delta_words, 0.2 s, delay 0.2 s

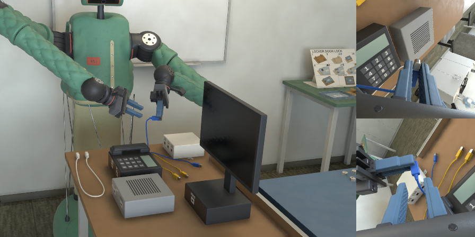R -123 556 1730, 80 48 36, -3 63 -77, 25. L -45 582 1761, -5 63 -77, -16 -77 -62, 11. Base. Camera 828, 2 32 95, 100 -5 0

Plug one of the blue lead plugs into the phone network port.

R right 10 down 6 away 4 ccw 1 L right 0 close 11 B500500500
